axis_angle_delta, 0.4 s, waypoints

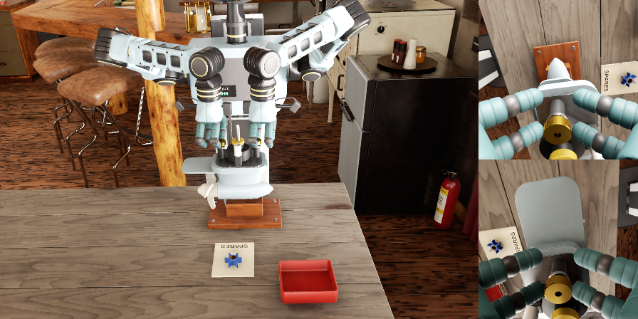R 455 -64 220, 0 0 -100, -99 16 0, 26, tips 18 -21 110, 19 21 110, -19 20 109, -19 -20 110. L 463 67 220, -1 1 -100, 99 -16 -1, 24, tips 19 20 109, 19 -21 109, -19 -22 109, -19 21 109. Base. Camera 1439 32 714, -88 -3 -48, -1 100 -4

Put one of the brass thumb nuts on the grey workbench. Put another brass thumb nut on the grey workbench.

right position: 0.0 0.0 0.0; gripper: 0.8; thumb: 0.0 0.9 0.0; index: 0.0 -0.9 0.0; middle: 0.0 0.1 0.0; ring: 0.0 0.0 -0.1
left position: 0.0 0.0 0.0; gripper: 0.9; thumb: 0.0 -0.8 0.0; index: 0.0 0.8 0.0; middle: 0.0 0.2 -0.1; ring: 0.0 -0.1 -0.1
base: 0.0 0.0 0.0
